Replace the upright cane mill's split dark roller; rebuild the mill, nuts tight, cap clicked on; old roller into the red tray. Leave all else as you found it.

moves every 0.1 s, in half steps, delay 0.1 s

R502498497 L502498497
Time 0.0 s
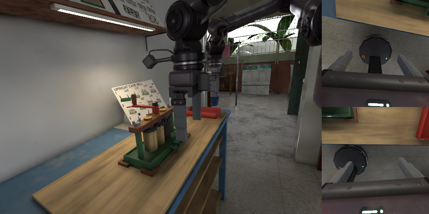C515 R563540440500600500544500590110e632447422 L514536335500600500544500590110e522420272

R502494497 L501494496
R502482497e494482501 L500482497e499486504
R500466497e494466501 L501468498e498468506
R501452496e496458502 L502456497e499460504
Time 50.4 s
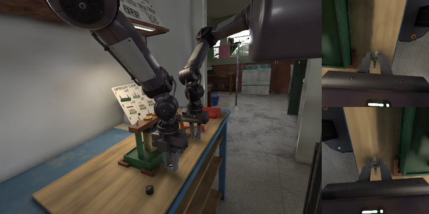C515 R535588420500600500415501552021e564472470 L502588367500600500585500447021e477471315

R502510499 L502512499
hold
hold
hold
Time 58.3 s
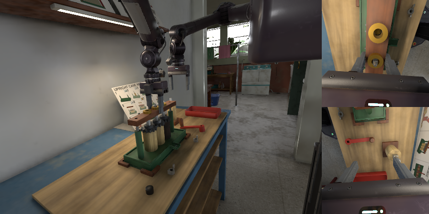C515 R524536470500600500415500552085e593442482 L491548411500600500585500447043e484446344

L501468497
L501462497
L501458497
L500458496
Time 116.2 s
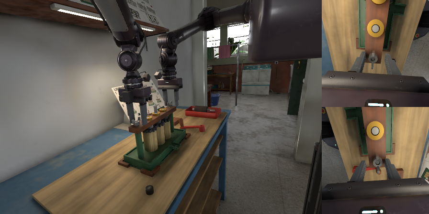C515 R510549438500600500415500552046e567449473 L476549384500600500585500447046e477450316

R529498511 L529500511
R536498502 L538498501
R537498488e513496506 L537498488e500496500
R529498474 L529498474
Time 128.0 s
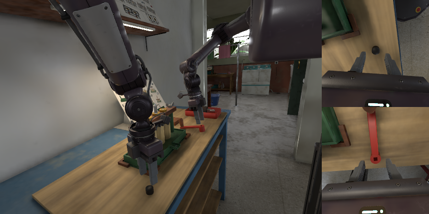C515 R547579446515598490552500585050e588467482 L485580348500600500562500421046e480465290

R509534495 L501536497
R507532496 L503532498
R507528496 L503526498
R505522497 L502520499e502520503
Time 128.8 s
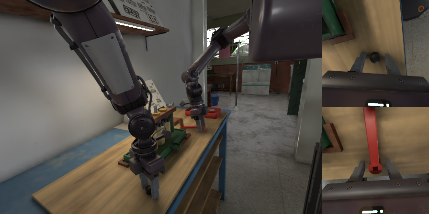C515 R549589445515598490552500585050e587473481 L485590348500600500562500421046e480471292

R501498502500500500460 L502498499500500500460
R502500499500500500460 L502498499500500500460
L502500499500500500460
R502498499501500502460 L502500499500500500472
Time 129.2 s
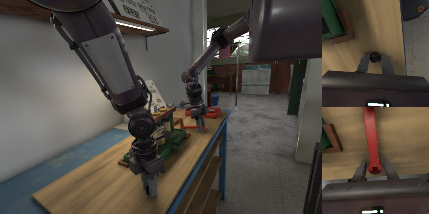C515 R549589446516598490552500585035e587473481 L485590348500600500562500421023e480471292

R502498499501500502470
hold
hold
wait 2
R500484500e493488500 L502488499
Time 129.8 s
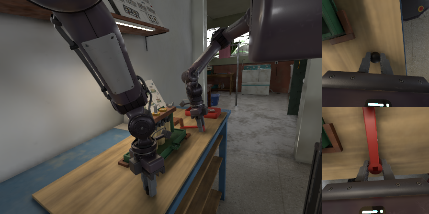C515 R549589446515598491552500585030e587473481 L485590348500600500562500421022e480471292

R499466498 L502472499
R498440497 L501448497
R500416493501500502500 L502426499
R496400489502500503500 L502408499
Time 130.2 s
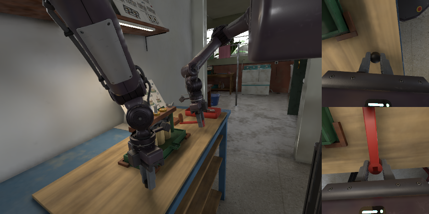C515 R548580445515598491552500585030e588468482 L484582348500600500562500421022e481468289

R494394485502500503500e513454506 L502402499
R491394484502500503500e510448506 L497402502
R489394485503500505500 L491406505
R482396481505500504500e497446499 L487422510
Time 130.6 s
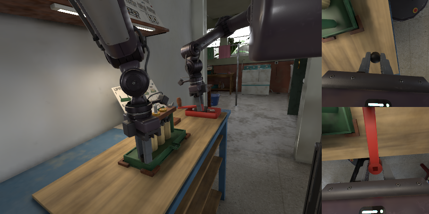C515 R546557442512599492552500585030e593458484 L484561348500600500562500421022e483459282

R471402475503500505500e477428488 L485438511500498500500
R450416467503500505500e452426477 L484450512500492500500
R431434457503500505500e432448470 L482456513500484500500
R418458451503500505500e416474463 L473452521499474498500e493470523
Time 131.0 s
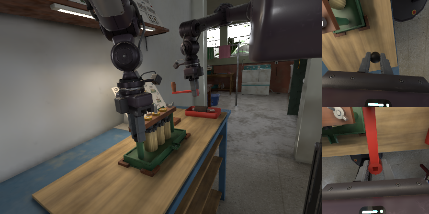C515 R538537436509599495553500585030e589444482 L480547351500600500565500424022e483454281

R410480449503500505500e410488458 L463444528499470498500e490454534
R408492450503502505500e409494451 L460444530500470500500e493448539
R408494450503502505500e415498446 L463450531500472500500e493456536
R408496450502500508500e422500442 L472464523500480500500e495472531
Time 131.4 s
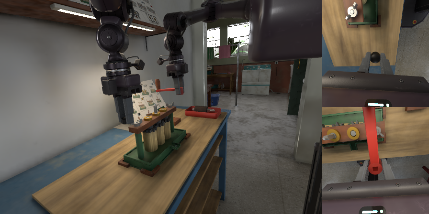C515 R514533424506600497553499584030e565440469 L470535358501600500582500443022e482443289

R410496449502500508500e427502439 L485478514498488501500e497482523
R416496452e434504434 L494488506501494502500e497490515
R425496458503500505500
R443496471
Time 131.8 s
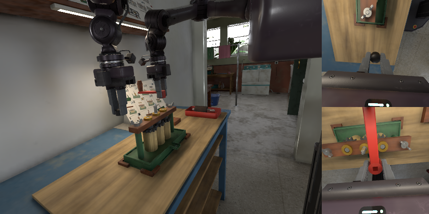C515 R497533414504600498554500584030e553440459 L468532360500600500585500448022e482440291

R468496484501500506500
R488496495
hold
hold
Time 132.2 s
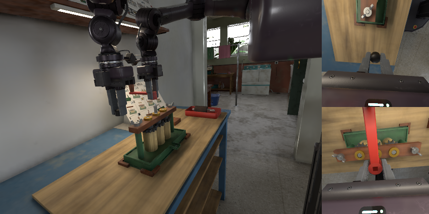C515 R490533410501600499554500584030e548441452 L468532360500600501585500448022e482440291

hold
R504508500503502501500
R509518499502504499500
R510520501
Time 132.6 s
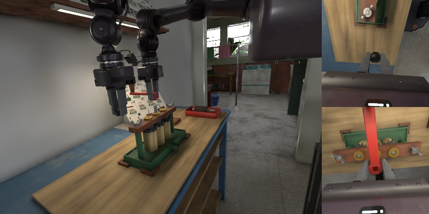C515 R491534410502600499554500584030e547441452 L468532360500600501585500447022e482440290

R506516503501502502500
R505516504
R504516502
R503514501
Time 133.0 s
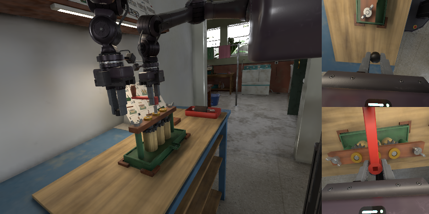C515 R491539411502600499556499583030e547444452 L468532360500600501585500447022e482440291

R502512499
hold
hold
hold
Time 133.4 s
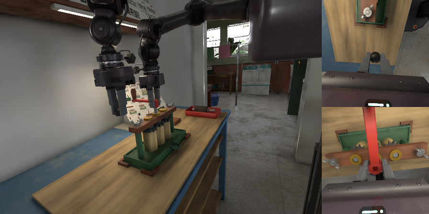C515 R491541411502600499556499583030e546446452 L468532360500600501585500447022e482440290

hold
hold
R505496501
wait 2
R504504502
R504512502
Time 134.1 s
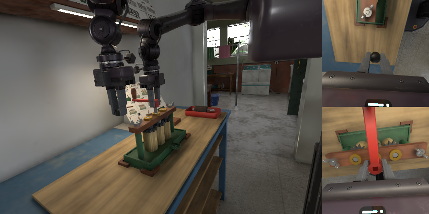C515 R491541411502600499556500583030e547446452 L468532360500600501585500447022e482440290

R504518500
R504518500e491510489
R503518501e493508492
R503514501e495510496
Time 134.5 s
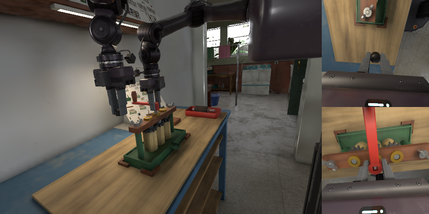C515 R491545411502600499556499583030e546448452 L468532360500600501585500447022e482440290

R505506501e497504495
hold
hold
hold
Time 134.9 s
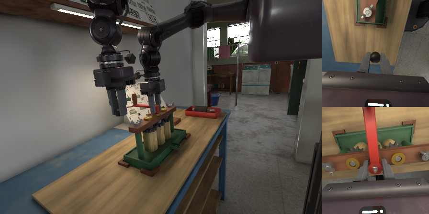C515 R491548411502600499555500583030e546448451 L468532360500600501585500447022e482440290

R503498501500500500521
hold
hold
hold
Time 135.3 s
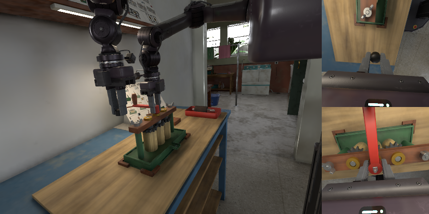C515 R491548411502600499555500583030e546449451 L468532360500600501585500447022e482440290

hold
hold
R503498501
R503486501
R505470501
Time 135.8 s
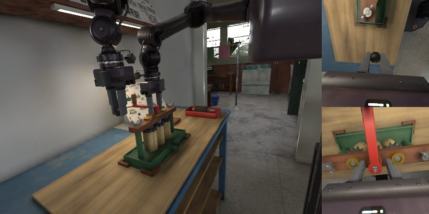C515 R491547411502600499555499583051e546448451 L468532360500600501585500447022e482440290

R510452506
R516438516
R534450538
R553472559e549476552
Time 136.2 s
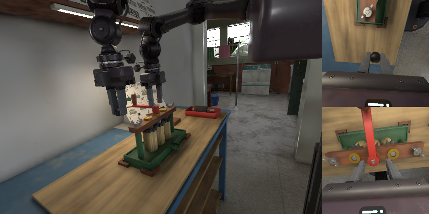C515 R493538412502600499555499583051e548443454 L468532360500600501585500447022e482440290

R567484574
R570486580 L505498504
R570486580 L509500511
R572486579 L514500524
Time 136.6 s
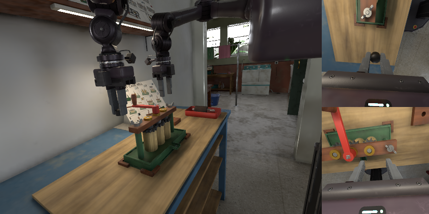C515 R506533427502600499555500583051e563439468 L468532360500600501585500447022e482440291

R572486579e585490545 L524500549
R572486579e584492537 L534500570
R567486574e580498530 L541500585
R560490567e571502523 L544500595
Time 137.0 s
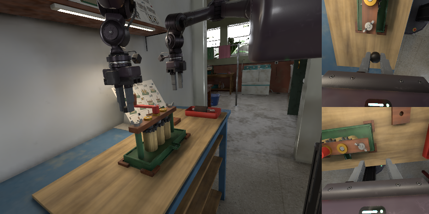C515 R521530445502600499555500583051e582438478 L473532370500600500585500447022e480440300

R543492549 L547500596e501488604
R525494527 L545500592e511482605
R513496511 L543502589e515494600
L541502585e518504594
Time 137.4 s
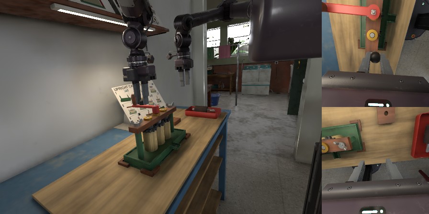C515 R530528456502600499555500583051e595439482 L482533392500600500585500447022e480437322

L536502574
L529502557
L518506536
L509510516
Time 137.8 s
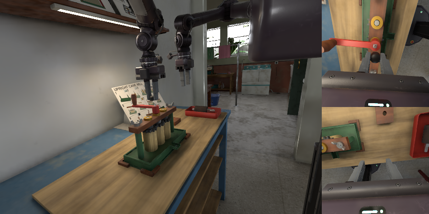C515 R531528457502600499555500583051e596438482 L490534409500600500585500448022e483438339

L504512502
L501512497
L501508497
hold
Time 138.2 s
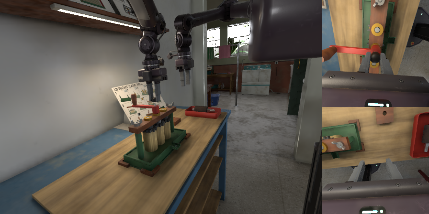C515 R531528457502600499555500583051e596438482 L491537411500600501585500448022e484440342

hold
hold
hold
hold
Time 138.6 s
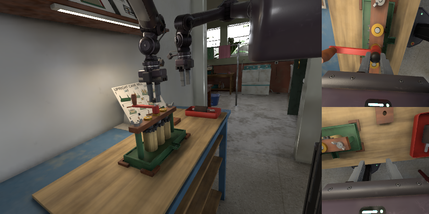C515 R531528457502600499555500583051e596439482 L491537411500600500585500447022e484440342

R499498494 L499498494
R499498494 L500498493
hold
hold
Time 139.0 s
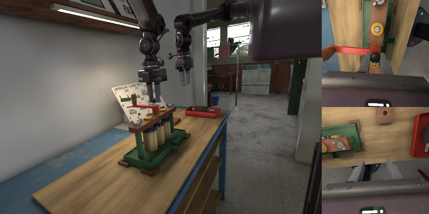C515 R531528456502600499555500583051e595438482 L491537411500600500585500447022e484440341

L501498497
hold
L501500497
R500498496 L501502497
L502506496
L502508496
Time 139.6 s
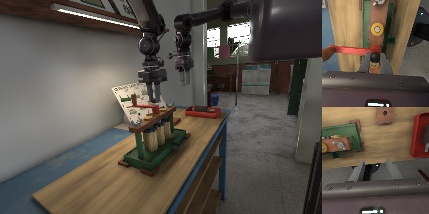C515 R530528456502600499555500583051e595438482 L491537411500600500585500447022e484440342

L501510497
L501510497498500501500
L501510497
L501508497500500500500
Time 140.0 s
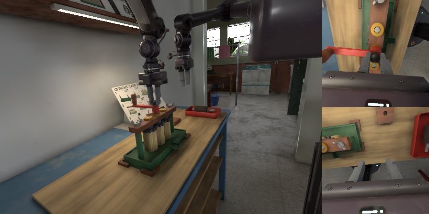C515 R530528456502600499555500583051e595438482 L491540411500600499585500447022e484442343

L501508497
L501510497
L501512497
hold
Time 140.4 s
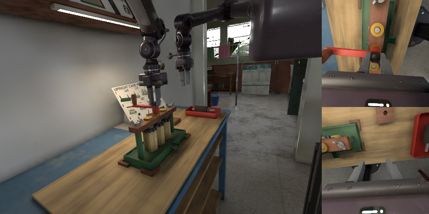C515 R531528456502600499555500583051e595438482 L491540411500600500585500448022e484442343

hold
L501506497
L501502497
L501498497
L502494496
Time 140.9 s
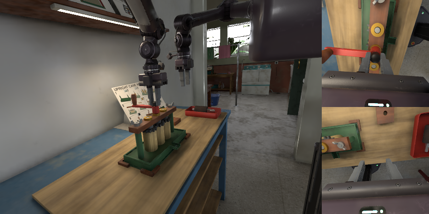C515 R530528456502600499555500583051e595439482 L491540411500600500585500448022e484442343

hold
hold
L502494496500500500528
hold
hold
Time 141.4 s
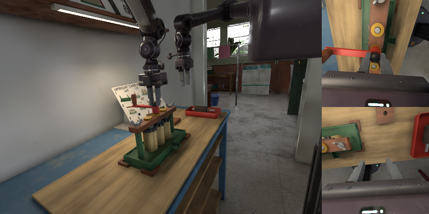C515 R530528456502600499555500583051e595438482 L491540411500600500585500448022e484442343

hold
hold
hold
L500498496
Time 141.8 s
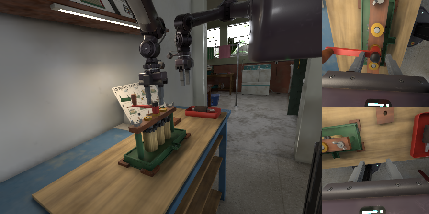C515 R531528456502600499555500583051e595438482 L491539411500600500585500448050e484442343

L500486496
R502498496 L500472496
L497456483
L491446466e496466465
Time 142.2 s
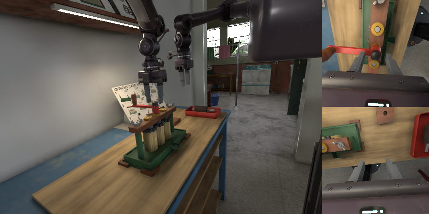C515 R530528456502600499555500583051e595438482 L491537411500600500585500448050e484441342

L478458439e489470442
L470480413e483484420
L465490400
L464492398
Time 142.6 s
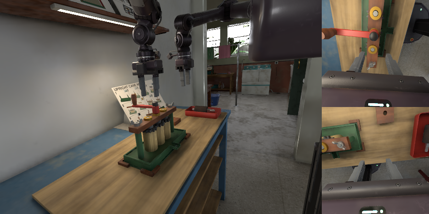C515 R531528456502600499555500583051e595438482 L486528399500600500585500448050e481435328

L465492400
L466492402
L466492406e509496413
L472494417
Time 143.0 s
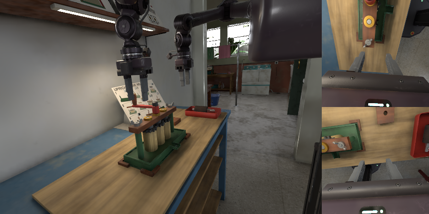C515 R530528456502600499555500583051e595439482 L478527377500600500585500448050e480435306

L481494439
L488496463
L494498482
hold
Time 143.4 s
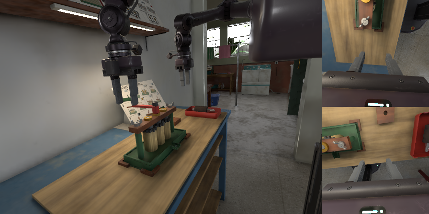C515 R530528456502600499555500583051e595438482 L473526363500600500585500447050e483435293

hold
hold
hold
hold
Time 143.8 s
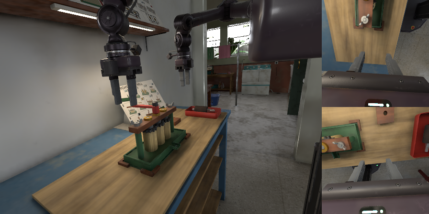C515 R530528456502600499555500583051e595439482 L473526362500600500585500448050e483435293

L503498501
hold
hold
hold
hold
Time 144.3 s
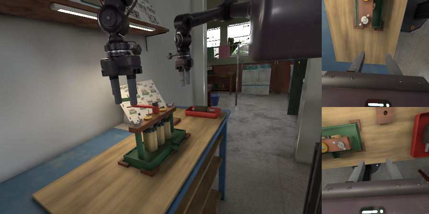C515 R530528456502600499555500583051e595438482 L473526363500600500585500448050e483435293

hold
hold
hold
hold
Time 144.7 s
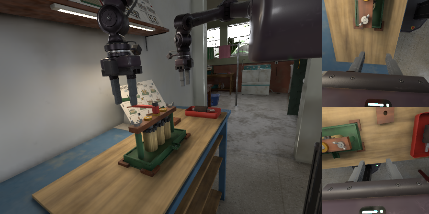C515 R530528456502600499555500583051e595438482 L473526363500600500585500448050e483435293

hold
